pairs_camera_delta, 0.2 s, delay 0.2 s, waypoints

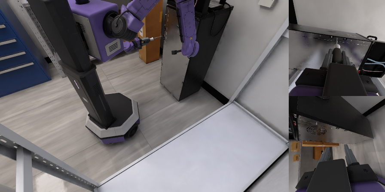R 292 -317 926, 24 -31 92, 41 89 19, 47. L 27 -516 1286, 86 -40 32, 0 -63 -78, 29. Base. Camera 1312, -3 -65 -76

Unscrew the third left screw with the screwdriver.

R: position x=+1 y=+0 z=+1 rotation rx=-0.4 ry=+0.1 rz=+0.1 | L: position x=+4 y=-3 z=+1 rotation rx=-53.3 ry=+25.1 rz=-19.1 grip=-10 | base forward=+0 left=+0 turn_left=+0.0
